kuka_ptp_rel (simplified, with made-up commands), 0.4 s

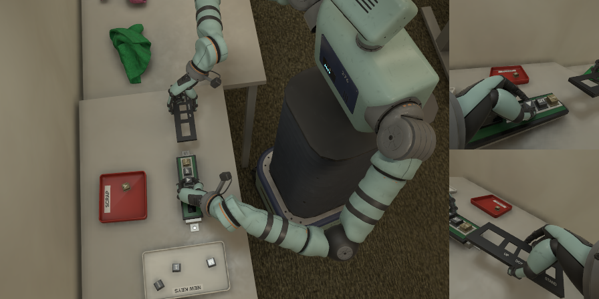R joints 55 61 -46 128 67 -93 123, 492 -146 81, 9 37 -92, 97 -25 0, 33, tips 12 9 104, 13 71 105, 5 38 53. L joints 43 34 -26 95 84 -63 55, 555 52 49, -17 -72 -67, -97 24 0, 8, tips 13 -24 105, 13 -52 105, 6 -37 53. Torso joints 219. Camera 627 492 1239, -15 -38 -91, -92 39 0

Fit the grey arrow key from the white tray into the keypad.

R: GRIP(17.9)
L: GRIP(17.3)
L: SET_thumb({thumb_x -0.2, thumb_y 5.6, thumb_z 0.2})
L: SET_index({index_x -0.1, index_y -7.7, index_z 0.2})
L: SET_middle({middle_x 0.0, middle_y 0.0, middle_z 3.6})
